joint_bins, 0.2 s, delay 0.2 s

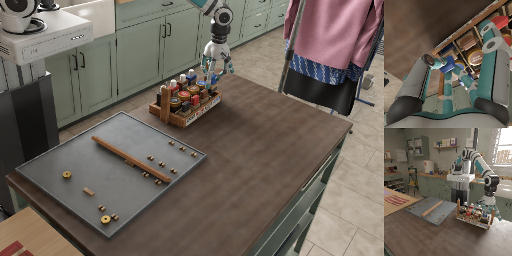R joints -43 59 63 0 58 -137, 562 474 1005, 0 0 -100, -100 0 0, 15, tips 0 -17 147, 89 -28 145, 9 12 146, -9 13 146, -95 -31 143. Torso joints 822. Base. Camera 1215 -725 1683, -43 70 -57, 82 57 9

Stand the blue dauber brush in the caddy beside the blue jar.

128 133 127 128 125 128 1 128 128 128 128 128 128 128 128 128 128 128 128 128 128 128 128 128 128 128
